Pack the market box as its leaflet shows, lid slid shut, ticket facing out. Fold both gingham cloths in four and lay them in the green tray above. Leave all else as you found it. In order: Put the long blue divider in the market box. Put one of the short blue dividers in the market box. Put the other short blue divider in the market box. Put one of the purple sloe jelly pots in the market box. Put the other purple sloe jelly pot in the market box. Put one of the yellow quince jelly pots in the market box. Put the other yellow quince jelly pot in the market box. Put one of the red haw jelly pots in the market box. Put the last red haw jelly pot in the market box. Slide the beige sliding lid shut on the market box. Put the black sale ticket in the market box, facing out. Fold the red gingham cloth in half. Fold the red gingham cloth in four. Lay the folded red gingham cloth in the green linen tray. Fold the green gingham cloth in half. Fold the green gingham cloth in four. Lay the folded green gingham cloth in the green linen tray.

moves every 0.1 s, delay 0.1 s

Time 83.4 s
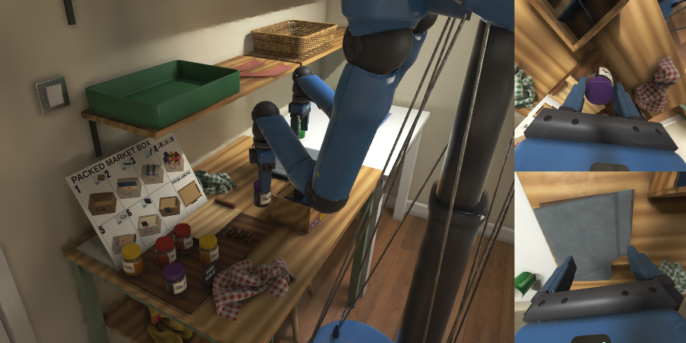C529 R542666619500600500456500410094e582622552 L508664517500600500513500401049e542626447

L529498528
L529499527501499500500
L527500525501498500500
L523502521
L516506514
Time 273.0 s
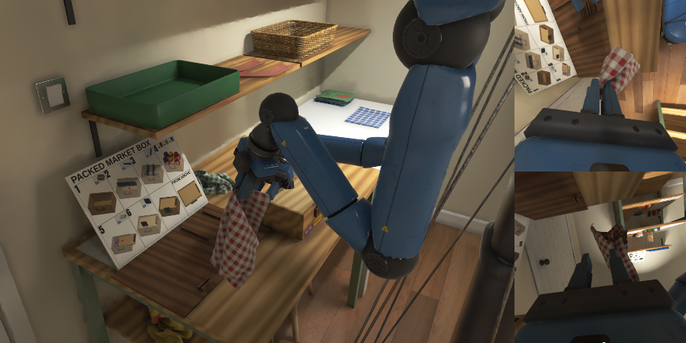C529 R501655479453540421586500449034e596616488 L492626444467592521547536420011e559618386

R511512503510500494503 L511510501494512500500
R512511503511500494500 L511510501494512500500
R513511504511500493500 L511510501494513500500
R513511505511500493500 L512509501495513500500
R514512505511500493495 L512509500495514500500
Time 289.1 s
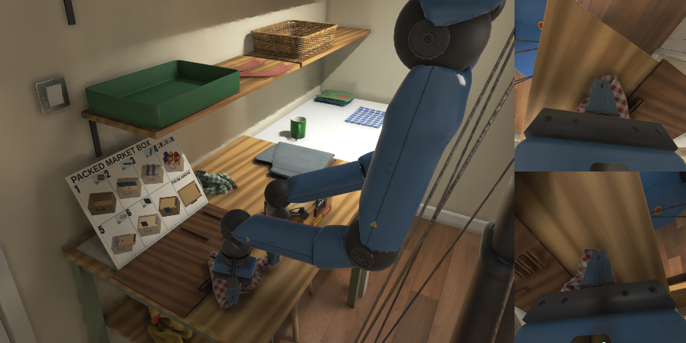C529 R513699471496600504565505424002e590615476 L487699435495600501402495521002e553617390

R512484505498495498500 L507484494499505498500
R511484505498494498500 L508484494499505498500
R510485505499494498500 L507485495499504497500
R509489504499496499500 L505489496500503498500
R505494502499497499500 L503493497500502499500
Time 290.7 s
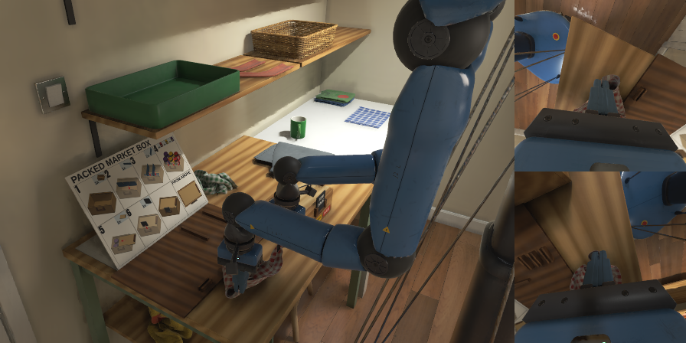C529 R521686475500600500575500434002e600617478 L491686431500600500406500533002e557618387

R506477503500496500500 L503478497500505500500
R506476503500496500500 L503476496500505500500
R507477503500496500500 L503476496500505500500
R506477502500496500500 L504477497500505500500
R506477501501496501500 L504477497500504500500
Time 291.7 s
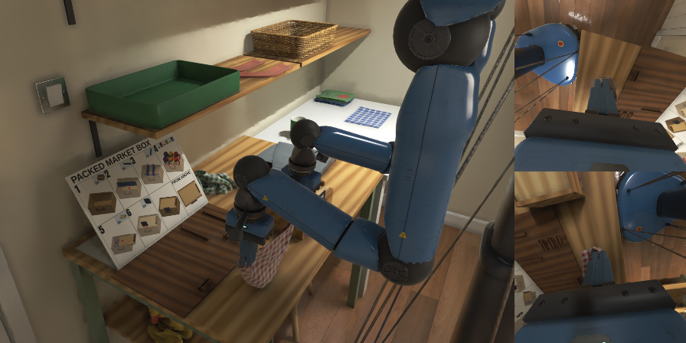C529 R528660476496600502583505445002e608618478 L496660427496600503412495547002e564618382

R506478498502497503500 L507478496501502503500
R506479498502497503500 L507478496502502503500
R507480497503498503500 L507480496502501503500
R507481497503499504500 L506481496502501504500
R507482497503499505500 L506482496503501505500
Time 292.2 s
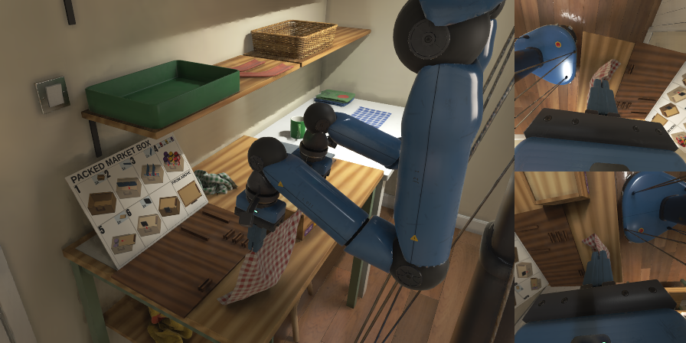C529 R532648474489599506585513449002e612618478 L500648425489599506414488550002e568617379

R506483497503500505500 L507483496503500505500
R506484497503500505500 L506483496503500505500
R506484496503500505500 L506484496503500505500
R506485497503500505500 L506485496503500505500
R506486497503500504500 L505485497503500504500
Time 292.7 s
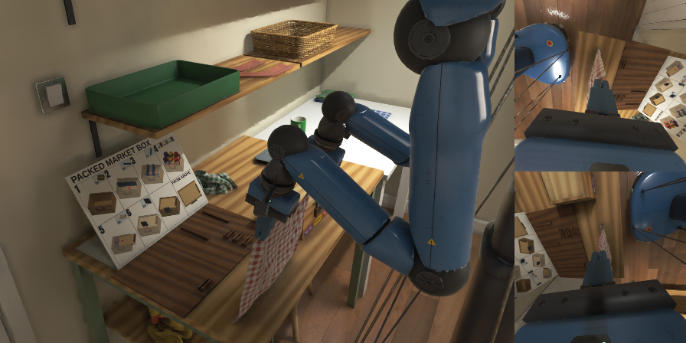C529 R535638473479597512584524451002e617618479 L504638422480597512417476550002e575616375

R504489498502500503500 L504489498502500503500
R502494499501500502500 L502493498501500502500
R501497500 L501497499
R500499500
hold
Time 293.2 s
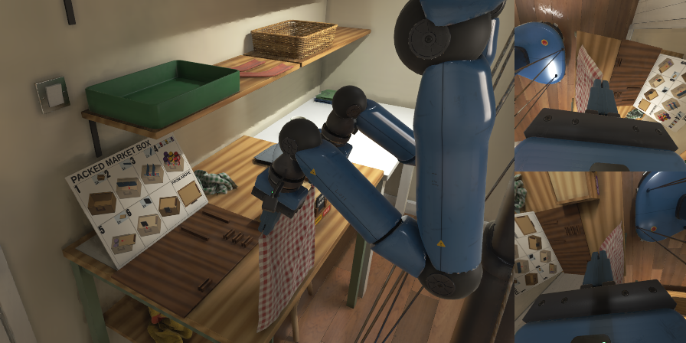C529 R537634472475596515582529451002e619618479 L506634421475596515418471549002e578615372

hold
L500499500500500501500
hold
hold
hold
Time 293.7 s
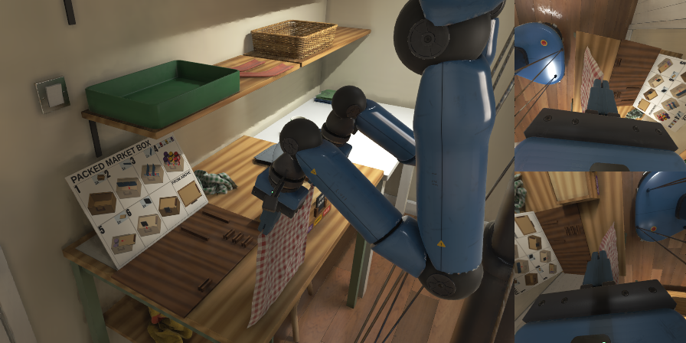C529 R537634472475596515582529451002e619618479 L505634421475596515418471549002e578615372

hold
hold
hold
hold
hold
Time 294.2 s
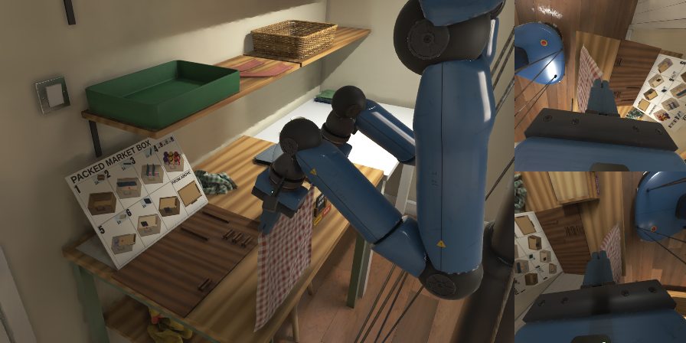C529 R537634472475596514582529451002e619618479 L505634421475596515418471549002e578615372

hold
hold
hold
hold
hold
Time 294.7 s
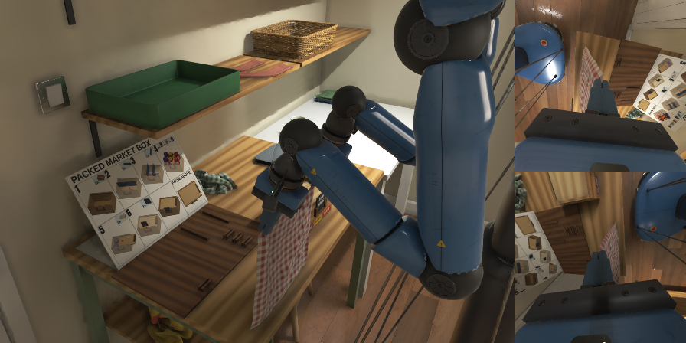C529 R537634472475596514582529451002e619618479 L505634421475596515418471549002e578615372

hold
hold
hold
hold
hold
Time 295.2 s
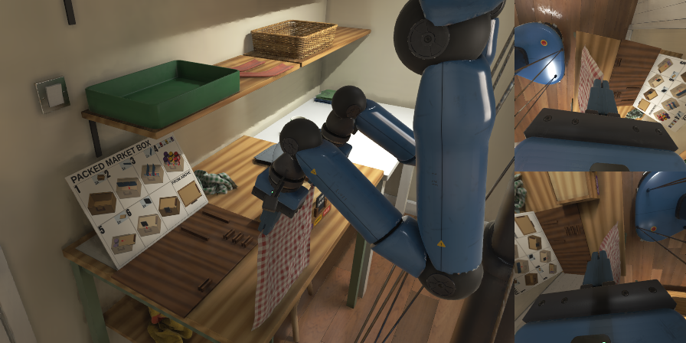C529 R537634472475596514582529451002e619618479 L505634421475596515418471549002e578615372

hold
hold
hold
hold
hold
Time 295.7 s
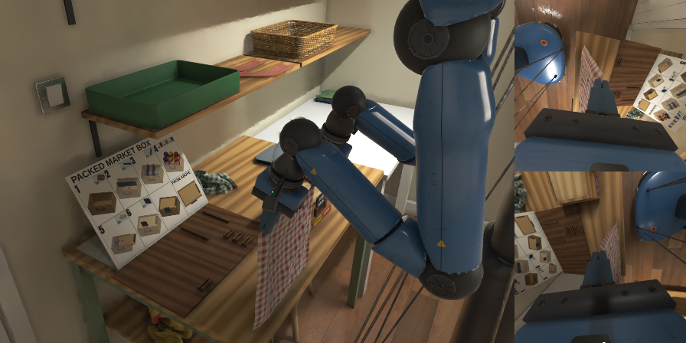C529 R537634472475596514582529451002e619618479 L505634421475596515418471549002e578615372

hold
hold
hold
R498501501 L499501501
R496502503 L497503502
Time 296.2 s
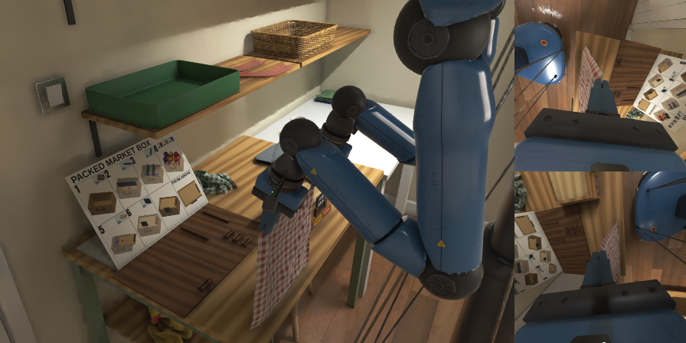C529 R537634472475596514582529451002e619618479 L505634421475596515418471549002e578615372

R492504506 L493505504500500499500
R489506508500500499500 L490507506
R486508510499500498500 L487508508499500498500
R484509511499500498500 L485510509
R482511511499500498500 L482512510498500498500
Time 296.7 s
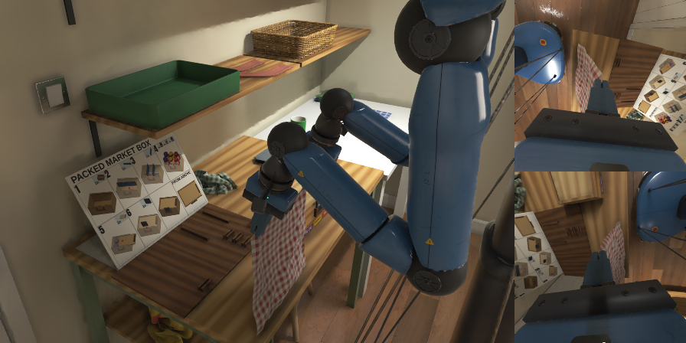C529 R531638476477596513583526451002e615618478 L500638425477596514417473549002e574616375

R480513512498500498500 L481513511498500497500
R480514513498500497500 L480514512498500497500
R479515513498500497500 L479515513498500497500
R479515513498500497500 L479515513498500497500
R479515513499500497500 L479516513498500497500
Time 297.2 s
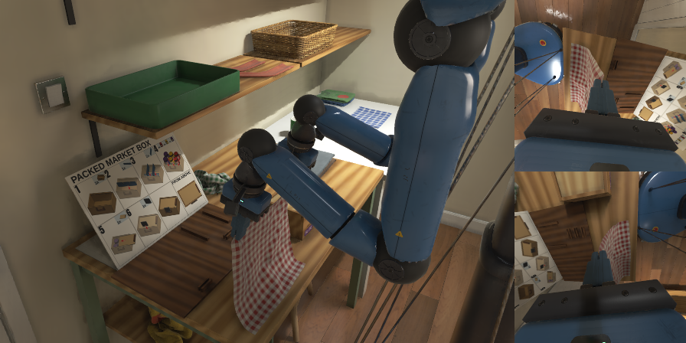C529 R520646483483598510584520450002e605617478 L489646431483598510416480550002e562618383

R478516513499500497500 L478516513498500497500
R478517513498500497500 L478516513499500497500
R479517513498500497500 L479516513499500497500
R480516513498500497500 L479517513498500497500
R481517512498500498500 L480517512498500498500
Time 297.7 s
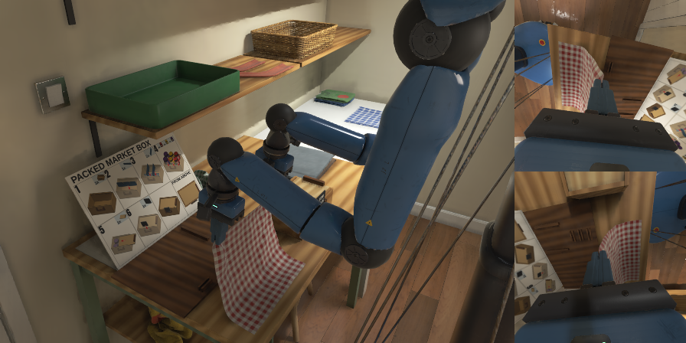C529 R507655490489599507585512450002e593615480 L477655438489599507415487551002e550617391

R481518511498500498500 L481517511498500498500
R482518511499500497500 L482517511498500497500
R482517511499500497500 L482518511499500497500
R483517510498500498500 L483518510499500498500
R484517510498500498500 L484517510499499498500
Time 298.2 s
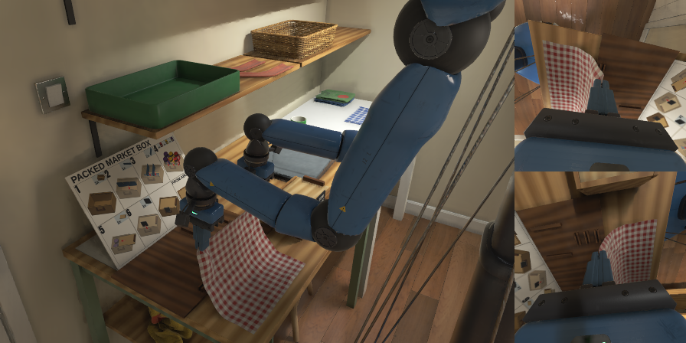C529 R497666496495600503586506449002e580611483 L466666444495600503414494551002e538614399

R485517510499500498500 L485516510499499498500
R485517509499500498500 L486516509499500498500
R486516508 L487516508499500498500
R488514507499500499500 L487514507499500499500
R491510505 L490510505
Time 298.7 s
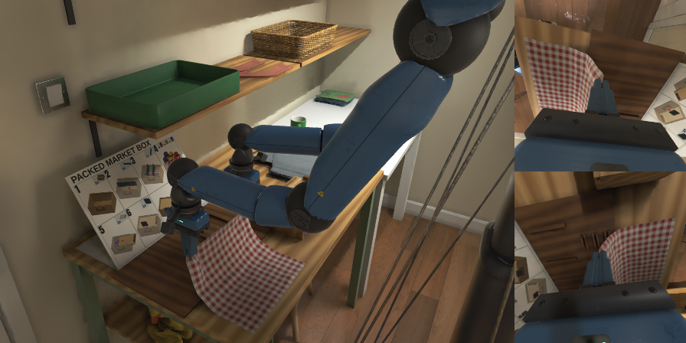C529 R489676501499600501586501449002e568605486 L458675449499600501414499551002e527609406

R494505503 L495506504500500500500
R498502501500500500500 L498503502
L500500500500500500500
L501499499
hold
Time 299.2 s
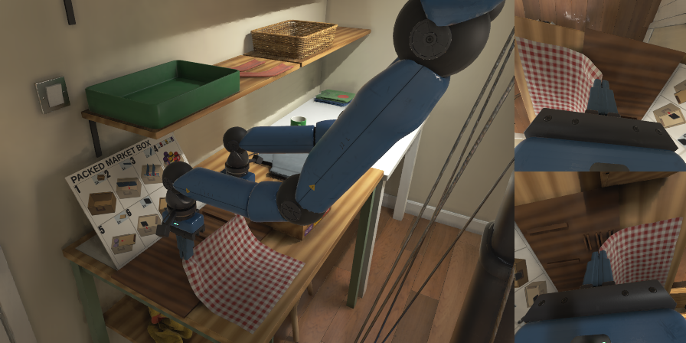C529 R486678502500600500586500449002e563601488 L456678451500600500414500551002e523606408

hold
hold
L500500500
hold
L500500499
hold
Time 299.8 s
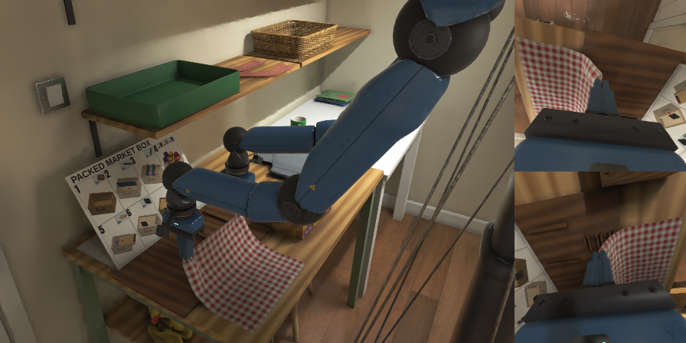C529 R486678502500600500586500449002e563602488 L456678451500600500414500551002e523606408

L500500500
hold
R502499499 L501499499
R505498498 L504498497
R509497494 L509497494
R513495490 L513495490
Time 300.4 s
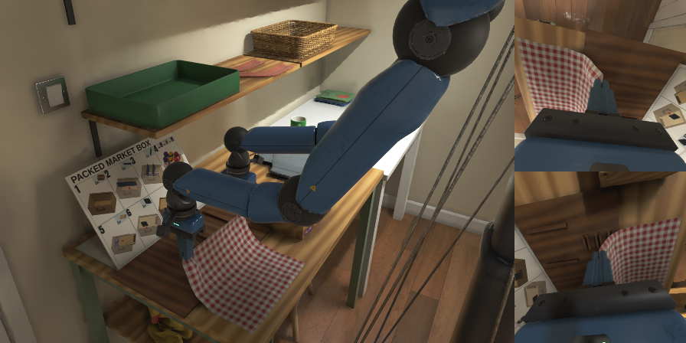C529 R487678502500600500586500449002e564602487 L456678450500600500414500551002e523607408

R518495488 L516495487
R520495487 L517495487
R519495487 L518496487
R519497488 L518497486
R518499489 L517498487
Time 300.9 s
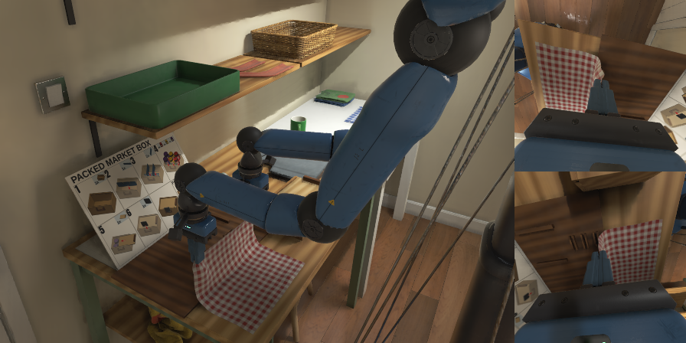C529 R497675496500600500586500449002e576609484 L465675444500600500414499551002e533612402

R516499489 L515499488
R515501489500500500500 L515501489
R516504489501500501500 L516504489500500501500
R518506489501500502500 L518506488501500502500
R520508488501500502500 L520508487502500503500
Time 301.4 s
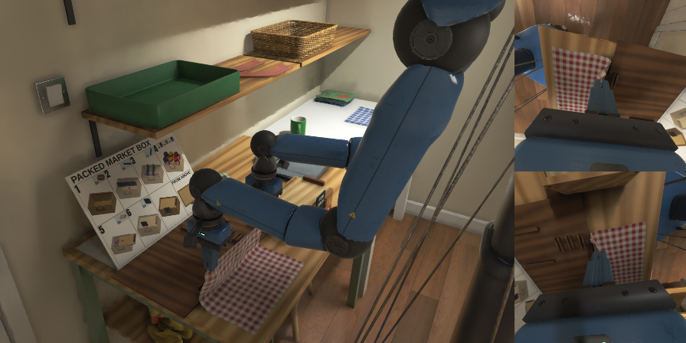C529 R506675489499600501586501449002e586613481 L474676437499600500414499551002e543616395

R520510487502500503500 L520510487502500503500
R519512488502500503500 L518512488502500503500
R518514490502500503500 L517514489502500504500
R517516490502500504500 L516516490502500504500
R516517491502500504500 L515517491502500504500
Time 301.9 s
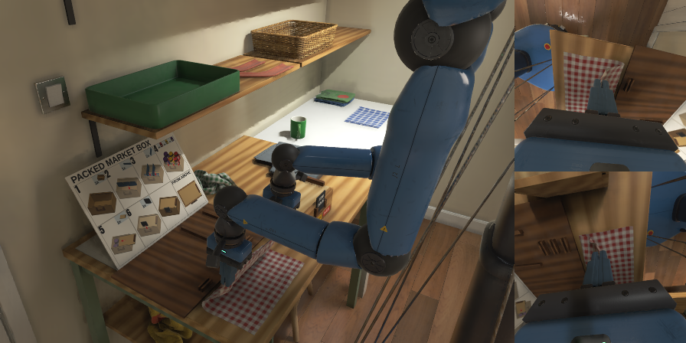C529 R517681483493600504586508449002e600617478 L485682430493600504414492550002e557618387

R515517492503500504500 L515517491502500504500
R513517492503500504500 L514517491502500504500
R512518492502500504500 L512517492502500504500
R512518493502500504500 L511518493503500504500
R511518494502500503500 L511518493503500503500
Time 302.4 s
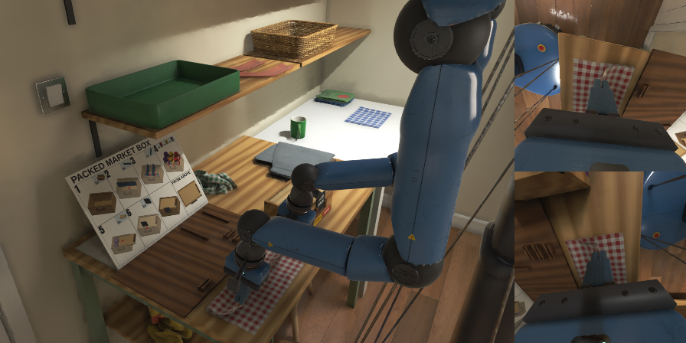C529 R524691478485599509585517450002e611618478 L492691426485599508415483550002e568617380

R509517495502500503500 L509517494502500503500
R508516496502500503500 L507516496501500503500
R506514496501500503500 L506514497501500503500
R504511497501500502500 L504511497
R503509498501500501500 L503509498501500502500
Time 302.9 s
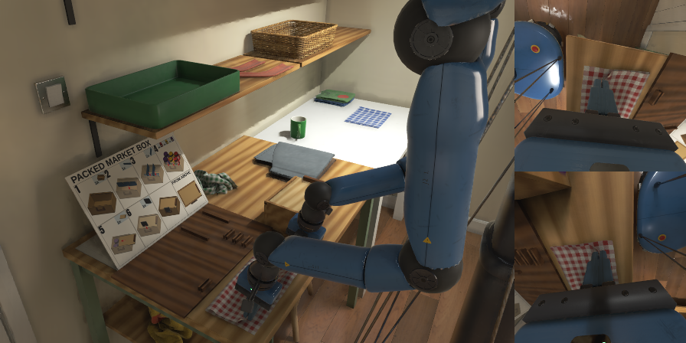C529 R529700476480597512584524450002e616618478 L497701423480597512416476549002e573617377

R502506499501500501500 L502507499
R501504500 L501504499
hold
hold
hold
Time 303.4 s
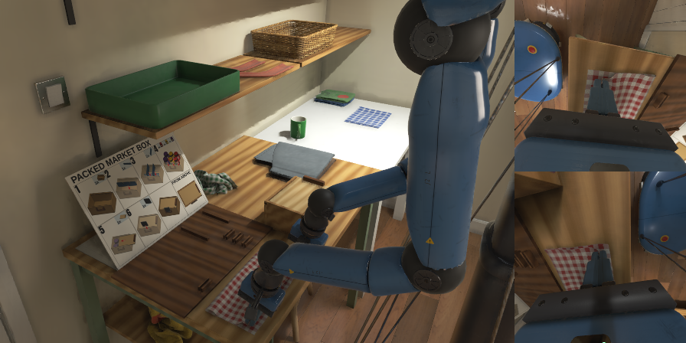C529 R530704475478597513583526451002e616618478 L498704422478597513417475549002e574616376

R500500500500500500505 L500500500501500500505
hold
R501500500500500500507 L501500499500500500507
hold
R502500499500500500508 L502500499500500500508
R502500498 L503500499
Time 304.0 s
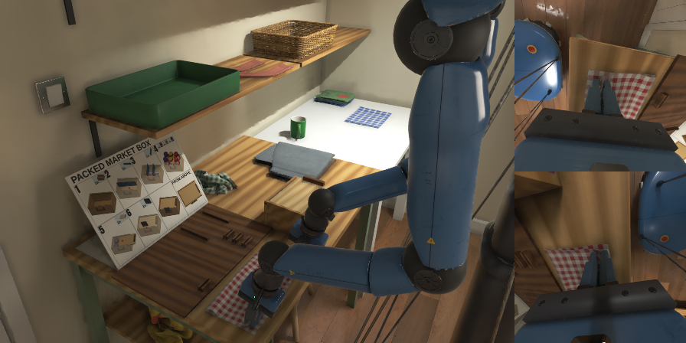C529 R530704475478597513583525451007e617618478 L498704422478597513417474549008e574616376

R503499498500500500507 L503500499500500500507
R504499498 L503499498
R504499497500500500506 L504499497500500500506
R504499497 L505499497
R504499497 L505499497
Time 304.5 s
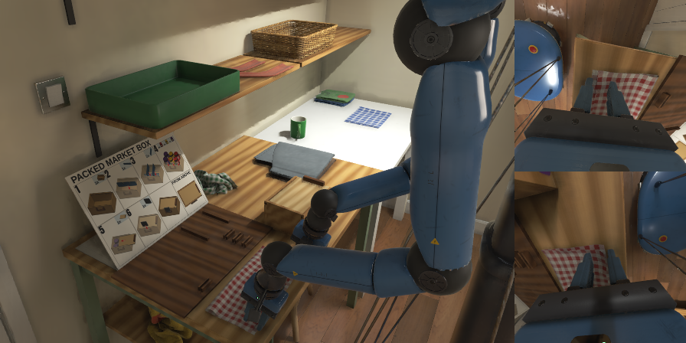C529 R532704474478597513583526451029e618618479 L500704421478597513417474549029e576616375

R504499498 L504498498
R503496499 L502497499
R502493500 L501495499500499500500
R500487501499500499504 L500492499500497498503
R498478503498500498500 L499488500499495497500
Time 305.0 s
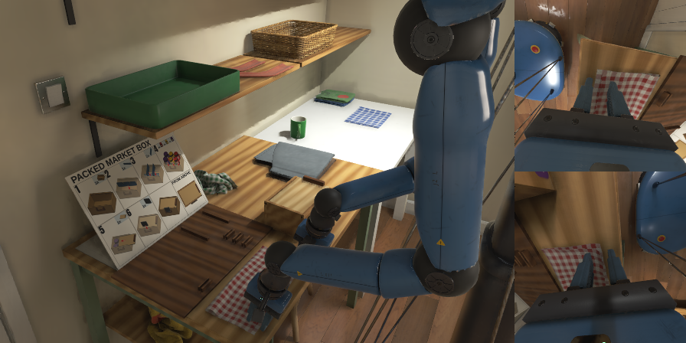C529 R534702473478597513583526451029e620618479 L502702420478597513416474548029e578615374

R497472504498500497500 L498484501499494496500
R497469505498501496500 L497482501499493496500
R496467508498501496504 L496484501499491496500
R497467513498502496497 L496487501500490496500
R499468518497503496500 L496491502500489496500
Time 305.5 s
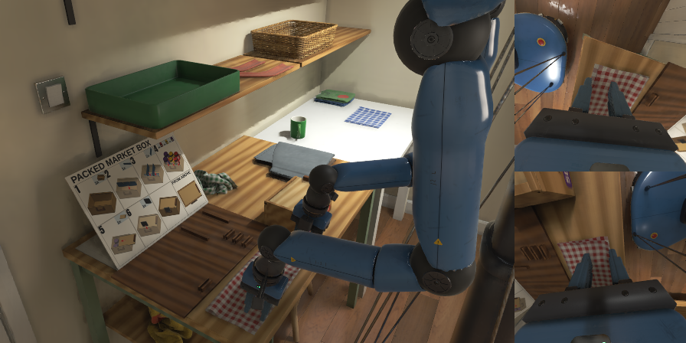C529 R532686476484598509584519449033e621618479 L500694420483598509409481537032e576616375

R500469522497503496500 L495496502500487497500
R501470526498503496507 L494499502500486498504
R502470527498503496500 L495500502500486498500
R503473528498504497500 L494500502501486498500
R504478530498504497500 L494500502501486497500
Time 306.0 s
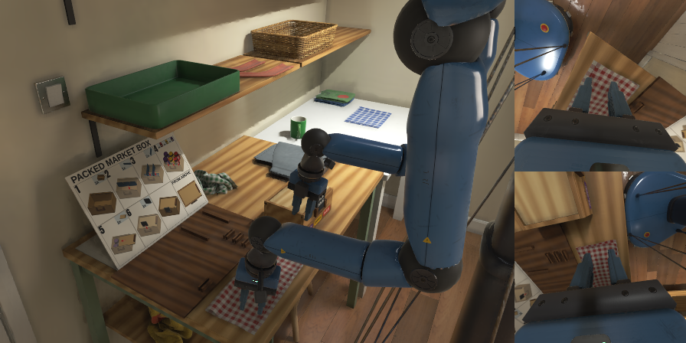C529 R533669488491600505582510444030e617618478 L498692421487599506402486514034e572617377

R507484533499504497500 L495500502500486497500
R510490536500504498500 L495500502500486498500
R513495538500504498500 L494499502500486498500
R514497539499504499500 L495500502500486498500
R514498539499504499500 L495500502501486498503
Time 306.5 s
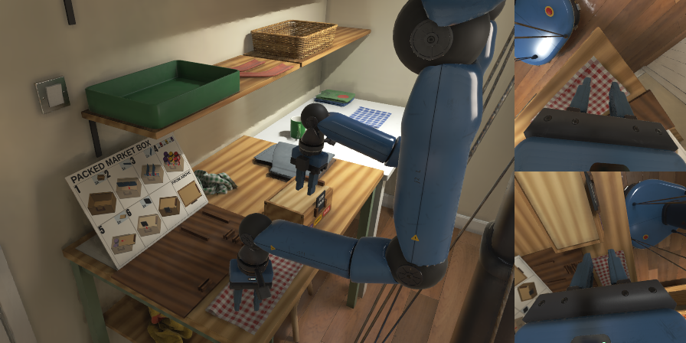C529 R537661507496600502578505437030e613618478 L494692422490599504401491486036e568617380

R513498539500504498500 L495500502501486498500
R513497539500504498500 L494500502500486498500
R513497539500504498500 L494499502500486497496
R513497538500504498500 L495499502501486497500
R513498537500503499500 L495500503501486498500
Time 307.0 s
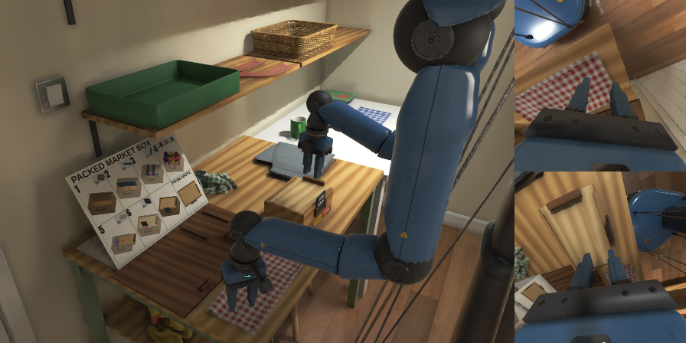C529 R544659529498600500573502431030e608618482 L491692424494600503409495460039e563618383

R512498533500503499500 L495500503500486498506
R509498525500503499500 L495499502500486498500
R506499515 L494500502501486498500
R502499507 L495500502501486498500
L495500502500486497500
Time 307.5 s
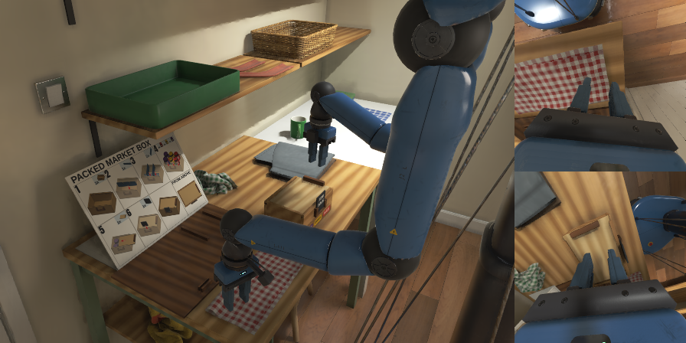C529 R550658545500600499569500428030e604617489 L488692425497600503423499436035e559618386

L494500502500486497500
L494499502500486498504
L495499503501487498500
L497500503501489498500
L498500501500493499500
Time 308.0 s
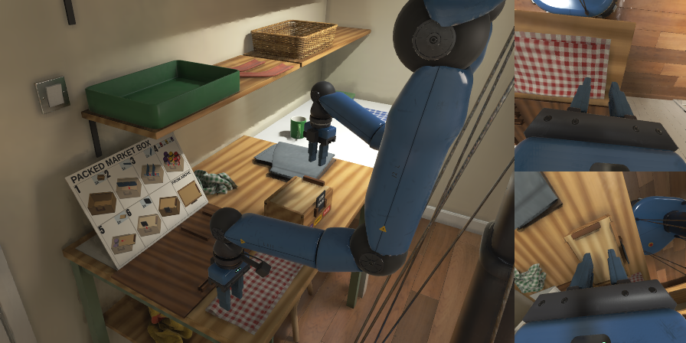C529 R550658545500600500569500428030e604617489 L485692426501600503443503418035e554618388

L498499500500496500497
hold
hold
hold
hold
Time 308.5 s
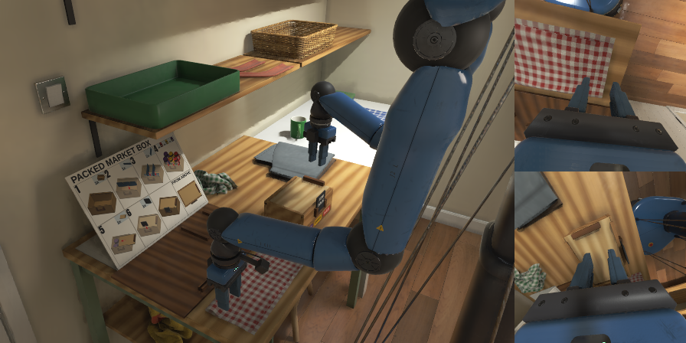C529 R550658545500600500569500428030e604617489 L484692427502600503449504414036e553617388

hold
hold
L501503500
L501507500
L500512499
L500516499
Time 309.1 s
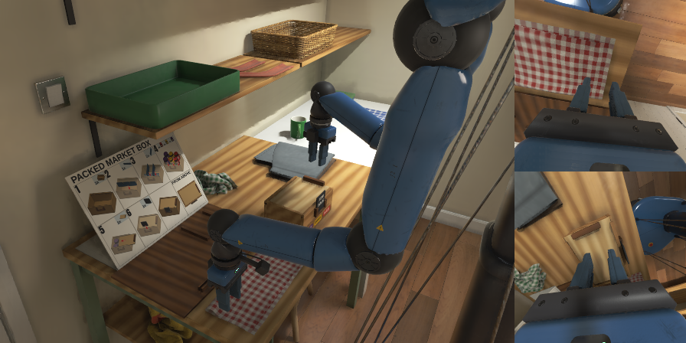C529 R550658545500600500569500428030e604617489 L485694427502600503449504414036e553617389

L501518498
L501518498
L500515499
L500511499
L500508499
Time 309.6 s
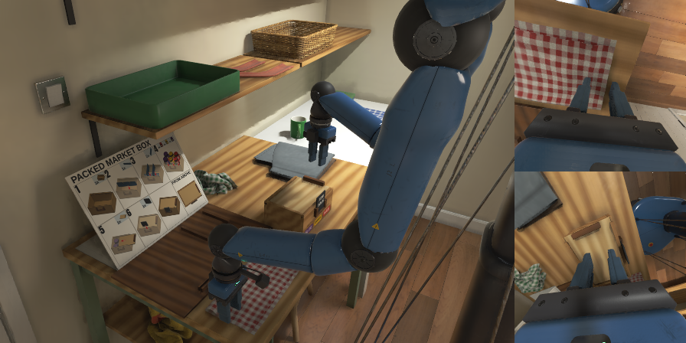C529 R550658545500600500569500428030e604617489 L485703426502600503449504414036e551617390

L500506500
L500504500
L501504500
L500503500
L500502500
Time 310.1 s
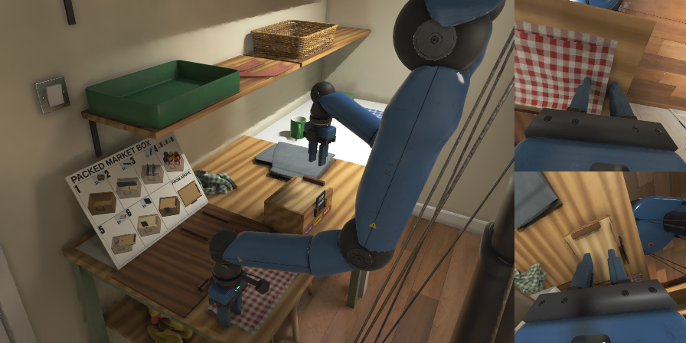C529 R550658545500600500569500428030e604617489 L485707426502600503449504414036e550617390

hold
hold
L500502500500500500496
hold
hold
hold
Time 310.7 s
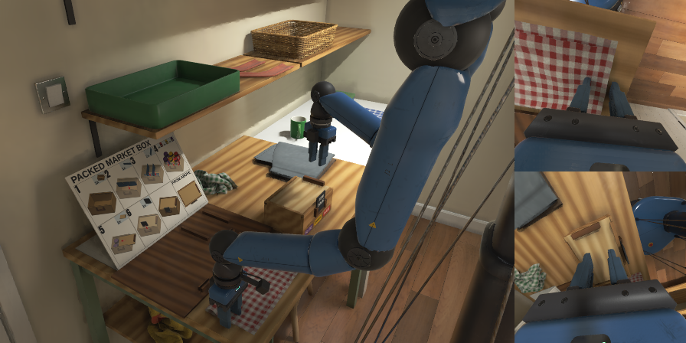C529 R550658545500600500569500428030e604617489 L485707426502600503449503414033e549617390

L500502500500500500495
hold
L500502500500500500493
L501502501501500499500
L501502501501500499496
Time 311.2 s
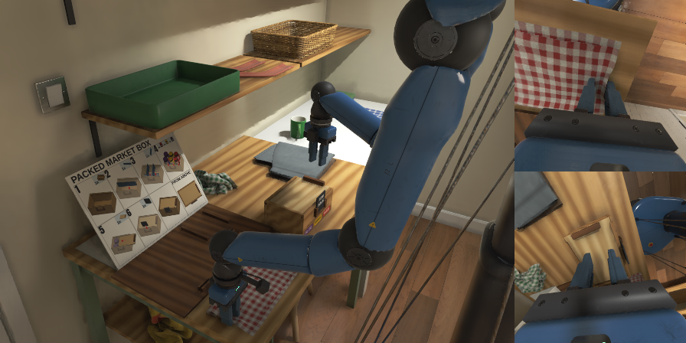C529 R550658545500600500569500428030e604617489 L485707426502600503449504414021e549617390

L501502501
L502502501500500500494
L502502501
L502502501500500500497
L502502502501500499500
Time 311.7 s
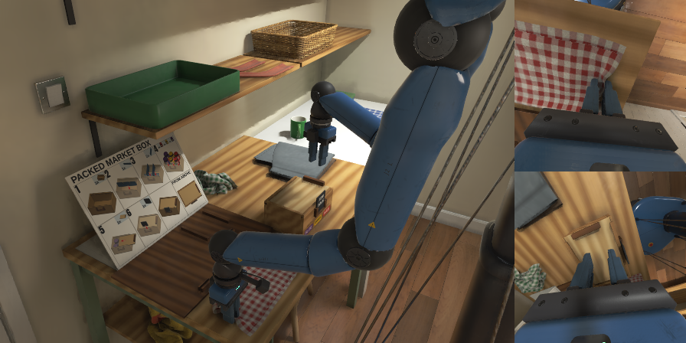C529 R550658545500600500569500428030e604617489 L485707427503600505449505414012e549617390

L502502502501500499497
L502502501
L502502501500500500495
L503502502501500499500
L503502502
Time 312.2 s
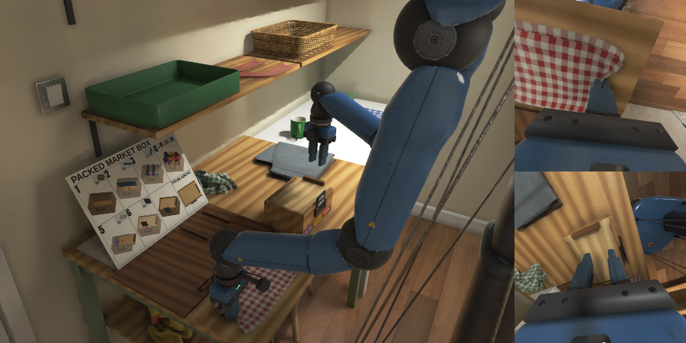C529 R550658545500600500569500428030e604617489 L486706428503600506449506414002e549617390

L502502502
L502502502
L502502501501500500500
L502502501
L502502501
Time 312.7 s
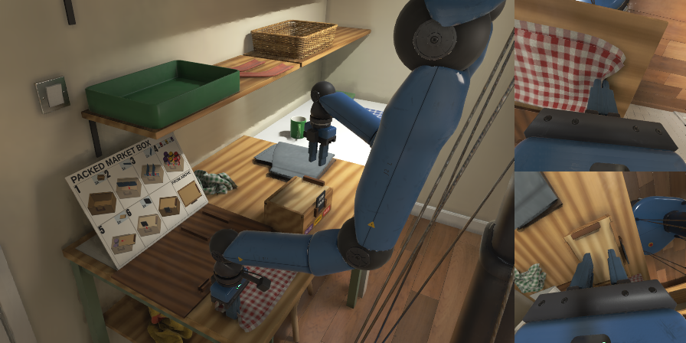C529 R550658545500600500569500428030e604617489 L486706429504600507449508414002e549617390

L502502501500500499500
hold
hold
hold
L502501500
L502499501501500500500
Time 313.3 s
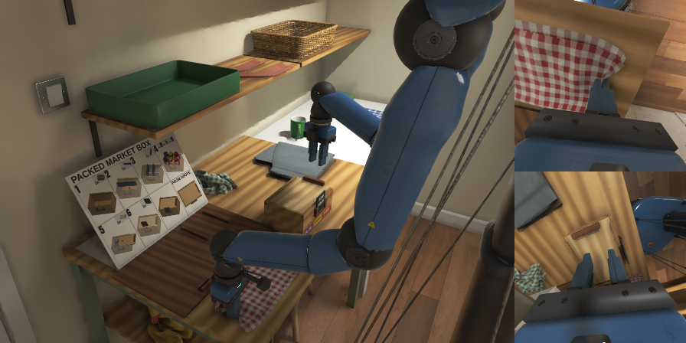C529 R550658545500600500569500428030e604617489 L487706429504600507449508414002e549617391

L502496502
L502493502501500499500
L503491503501500499500
L503489505501500499500
L504488506502500499500
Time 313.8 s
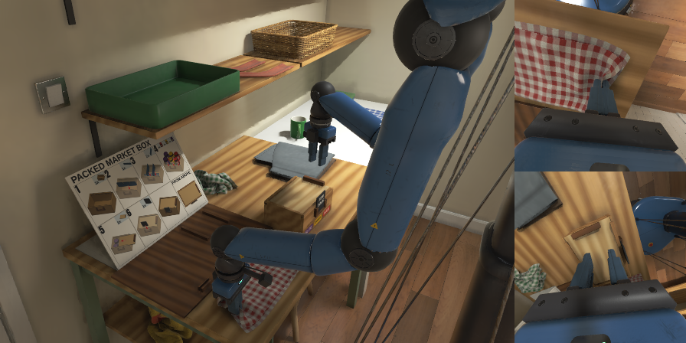C529 R550658545500600500569500428030e604617489 L488703431505599509449510414002e551617390

L504488507502500499500
L504489506501500499500
L504489506501500499500
L503492505
L501495503
